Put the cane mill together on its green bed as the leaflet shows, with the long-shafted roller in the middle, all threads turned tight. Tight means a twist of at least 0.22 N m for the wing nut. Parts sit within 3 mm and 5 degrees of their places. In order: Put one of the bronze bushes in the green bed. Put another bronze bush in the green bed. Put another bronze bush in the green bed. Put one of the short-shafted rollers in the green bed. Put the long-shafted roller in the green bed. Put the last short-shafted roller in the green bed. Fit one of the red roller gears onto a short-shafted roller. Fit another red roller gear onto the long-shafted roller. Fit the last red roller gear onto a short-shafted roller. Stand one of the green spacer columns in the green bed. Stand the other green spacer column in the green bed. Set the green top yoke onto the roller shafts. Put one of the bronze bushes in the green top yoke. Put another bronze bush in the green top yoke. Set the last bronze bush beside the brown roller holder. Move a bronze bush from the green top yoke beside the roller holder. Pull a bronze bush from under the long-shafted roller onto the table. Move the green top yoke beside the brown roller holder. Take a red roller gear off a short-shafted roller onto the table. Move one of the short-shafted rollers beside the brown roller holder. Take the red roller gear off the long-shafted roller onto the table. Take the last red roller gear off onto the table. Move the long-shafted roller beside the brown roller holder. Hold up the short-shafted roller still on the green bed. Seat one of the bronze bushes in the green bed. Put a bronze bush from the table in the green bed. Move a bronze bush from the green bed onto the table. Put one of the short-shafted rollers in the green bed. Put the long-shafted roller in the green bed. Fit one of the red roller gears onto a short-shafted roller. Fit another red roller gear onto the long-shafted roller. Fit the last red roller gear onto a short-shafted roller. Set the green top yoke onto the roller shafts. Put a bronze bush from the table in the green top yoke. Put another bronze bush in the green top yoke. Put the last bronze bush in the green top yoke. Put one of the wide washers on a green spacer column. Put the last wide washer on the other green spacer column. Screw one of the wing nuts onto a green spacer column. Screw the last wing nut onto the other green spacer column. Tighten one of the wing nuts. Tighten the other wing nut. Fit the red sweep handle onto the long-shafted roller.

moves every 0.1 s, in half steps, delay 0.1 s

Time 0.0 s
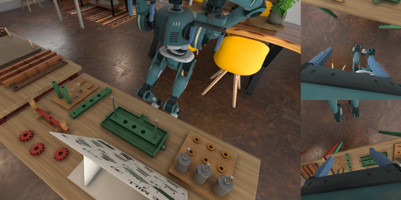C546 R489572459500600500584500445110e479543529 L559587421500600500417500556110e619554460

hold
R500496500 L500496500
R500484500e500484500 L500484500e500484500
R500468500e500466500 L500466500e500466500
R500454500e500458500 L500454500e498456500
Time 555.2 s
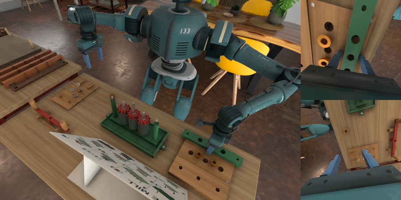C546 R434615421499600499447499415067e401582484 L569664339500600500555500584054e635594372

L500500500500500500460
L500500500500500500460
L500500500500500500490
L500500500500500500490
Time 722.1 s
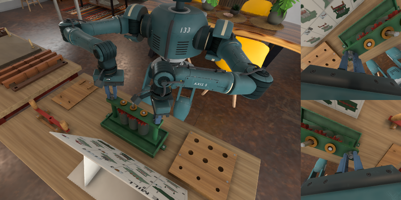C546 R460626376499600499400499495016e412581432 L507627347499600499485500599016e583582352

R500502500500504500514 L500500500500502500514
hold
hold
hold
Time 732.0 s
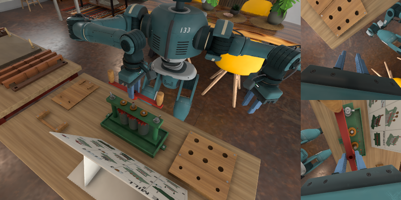C546 R485612366499600499448499415026e429570415 L594615354500600499486501599030e653583396

R500498490
R498500490500502498500
R498500490
R498498490
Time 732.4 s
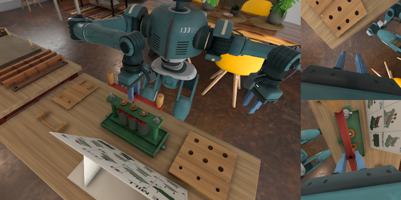C546 R485613364499600499447499415026e430571414 L594615354500600499486501599030e653583396

R500498490
R500502492
R500506496
R500508500
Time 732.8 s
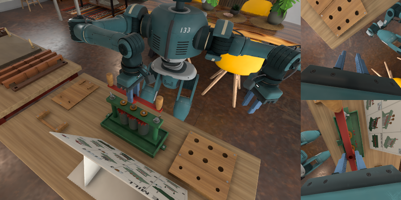C546 R485613362500600499447499415026e431571413 L594615354500600499486501599030e653583396

R500508500
R500508500
R500508500
R502508502
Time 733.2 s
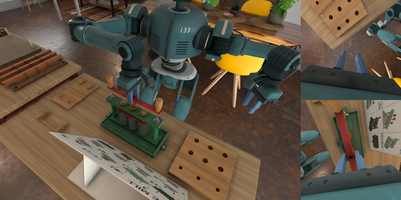C546 R484615362500600499447499415026e431572413 L594615354500600499486501599030e653583396

R502508502
R502508500
R500508500
R500508500
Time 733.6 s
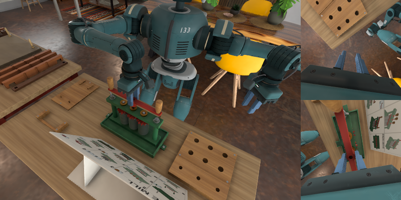C546 R485618362500600499447499415026e431573413 L594615354500600499486501599030e653583396

R500510500
R502510502
R502508502
R502506502
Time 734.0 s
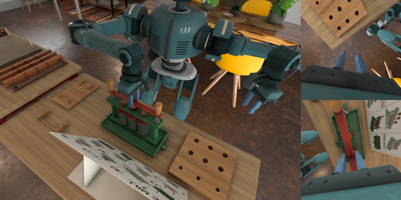C546 R485621362500600499447499415026e430575413 L594615354500600499486501599030e653583396

R500504500
hold
hold
hold
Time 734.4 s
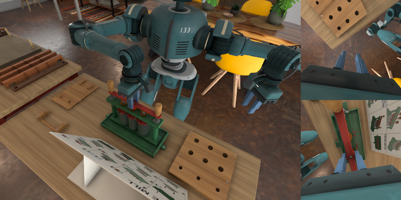C546 R484622362500600499447499415026e430575413 L594615354500600499486501599030e653583396

R502500502500500500512
hold
hold
hold
R498494500
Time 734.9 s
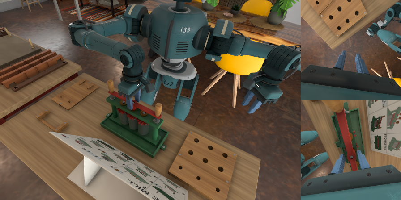C546 R485622362500600499447499415038e430575413 L594615354500600499486501599030e653583396

R498484500
R500472500
R500464502
R498462508
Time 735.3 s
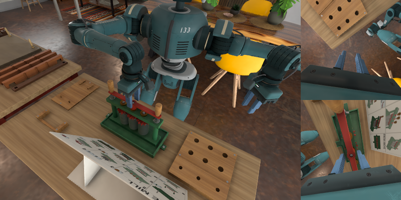C546 R485618362500600499447499415038e430574413 L594615354500600499486501599030e653583396

R497466516
R493472524
R489476532
R485480539
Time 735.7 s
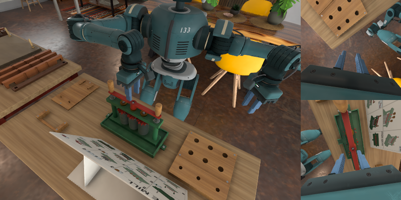C546 R484611365500600499447499415038e429570415 L594615354500600499486501599030e653583396

R482484545
R476488553500500500500
R472492559
R466496561
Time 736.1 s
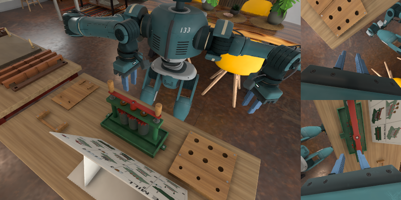C546 R480607375500600499447499415038e423569421 L594615354500600499486501599030e653583396

R460498565
R454500568
R450502568
R446506568
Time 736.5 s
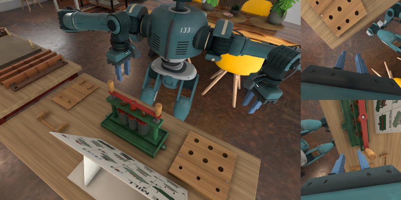C546 R471607389500600498447498415038e413570433 L594615354500600499486501599030e653583396

R444508566e459510586
R440508564
R438508562
R434510558
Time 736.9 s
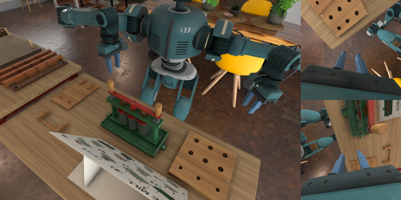C546 R459608403500600498447498415038e404573452 L594615354500600499486501599030e653583396

R432512554
R434512548
R435514542
R445514532
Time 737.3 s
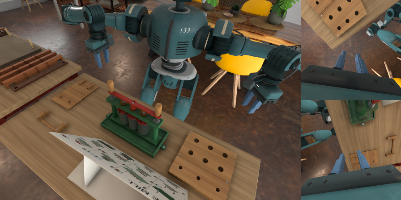C546 R445611415500600499447499415038e400578472 L594615354500600499486501599030e653583396

R459514521
R474512513
R486508506
R494506502
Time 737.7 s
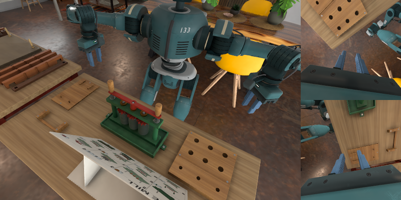C546 R435614421499600499447499415038e401581484 L594615354500600499486501599030e653583396

hold
hold
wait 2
R500500500498500500500
hold
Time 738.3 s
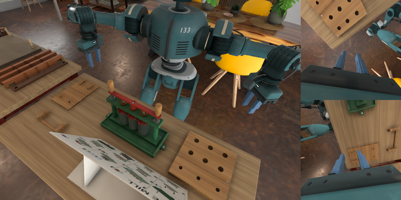C546 R434615421499600499447499415038e401581485 L594615354500600499486501599030e653583396

hold
hold
hold
hold
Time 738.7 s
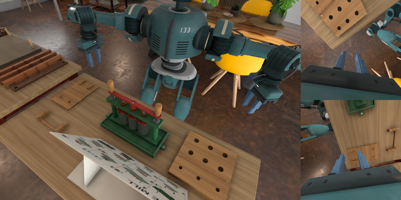C546 R434615421499600498447498415038e401581486 L594615354500600499486501599030e653583396

hold
hold
hold
hold
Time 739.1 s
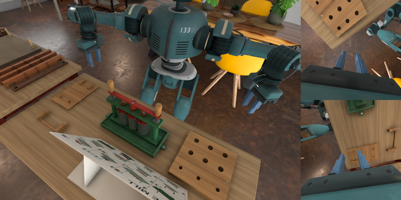C546 R434615421499600498447498415038e401581486 L594615354500600499486501599030e653583396

hold
hold
hold
hold
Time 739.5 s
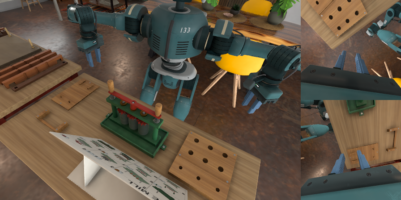C546 R434615421499600498447498415038e401581486 L594615354500600499486501599030e653583396

done
